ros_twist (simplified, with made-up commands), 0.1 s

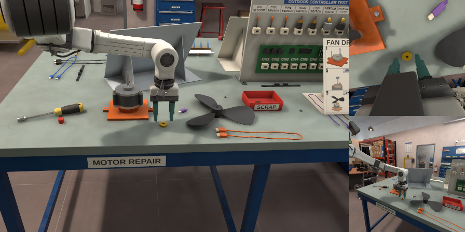R 727 -175 918, 0 0 -100, 20 -98 0, 44. Base. Camera -211 -298 1479, 86 8 -51, 11 -99 4

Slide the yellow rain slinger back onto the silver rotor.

twist: {linear: {x: 0.009, y: -0.007, z: -0.066}, angular: {x: 0.00, y: 0.00, z: 0.09}}
gripper: {position: 0.044}
cmd_vel: {linear: {x: 0.000, y: 0.000}, angular: {z: 0.00}}
